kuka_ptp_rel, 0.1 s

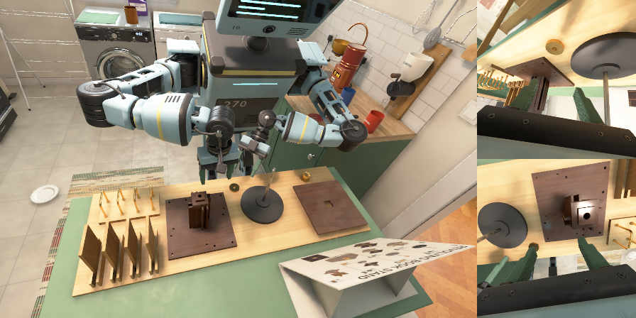R joints 119 46 -91 118 95 -91 66, 427 -189 198, 0 0 -100, 10 -99 0, 75. L joints 97 17 -102 136 22 -82 -98, 340 -59 117, 53 -49 -70, 68 74 0, 65. Torso joints 436. Base. Camera 880 -309 749, -66 27 -70, 25 96 13

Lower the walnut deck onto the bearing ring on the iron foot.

R: PTP_REL {A1 0.34, A2 1.27, A3 0.53, A4 -2.83, A5 0.33, A6 -1.03, A7 -2.40}
L: PTP_REL {A1 -1.82, A2 -2.75, A3 -0.29, A4 -2.25, A5 -1.35, A6 -3.62, A7 2.75}
